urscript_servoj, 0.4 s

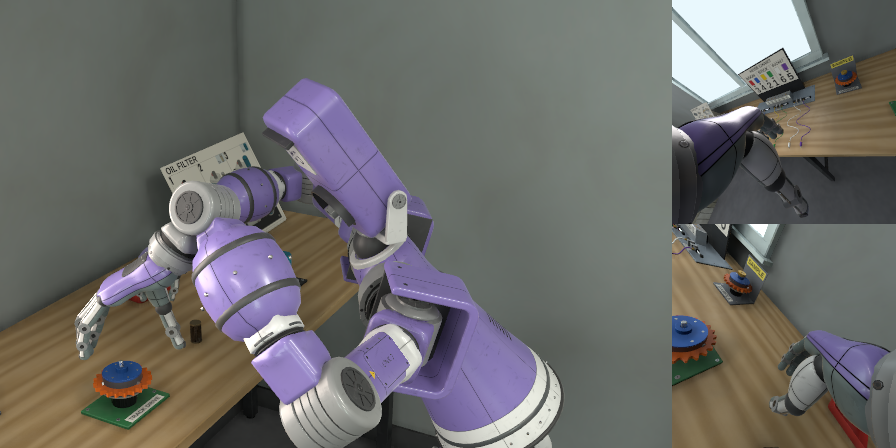R joints 136 75 -103 118 62 -66 57, 527 -307 151, 3 -1 -100, 99 -11 3, 42, tips 15 19 124, 24 75 126, 6 75 125, -10 40 66. L joints 136 68 -57 109 86 -104 38, 464 308 377, 0 0 -100, -100 0 0, 96, tips 15 12 123, 21 -106 124, 4 -106 125, -13 -107 122. Torso joints 361. Base. Camera 267 1314 933, -7 -93 -36, -100 7 1
servoj([2.3653, 1.3011, -1.7893, 2.0645, 1.0885, -1.1463, 0.9893]) # right
rq_move(144) # right
set_thumb([0.015, 0.019, 0.124]) # right
set_index([0.024, 0.075, 0.126]) # right
set_middle([0.006, 0.075, 0.125]) # right
set_ring([-0.010, 0.040, 0.066]) # right
servoj([2.3741, 1.1864, -0.9963, 1.8963, 1.5013, -1.8124, 0.6618]) # left
rq_move(0) # left
set_thumb([0.015, 0.012, 0.123]) # left
set_index([0.021, -0.106, 0.124]) # left
set_middle([0.004, -0.106, 0.125]) # left
set_ring([-0.013, -0.107, 0.122]) # left
set_torso([0.361])
set_base([0.000, 0.000, 0.0000])

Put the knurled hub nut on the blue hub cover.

servoj([2.3406, 1.5314, -1.7346, 1.9349, 1.2838, -1.0340, 0.5306]) # right
set_index([0.024, 0.076, 0.125]) # right
set_ring([-0.010, 0.040, 0.065]) # right
servoj([2.3745, 1.1857, -0.9965, 1.8963, 1.5007, -1.8134, 0.6619]) # left
set_base([0.000, 0.000, 0.0003])
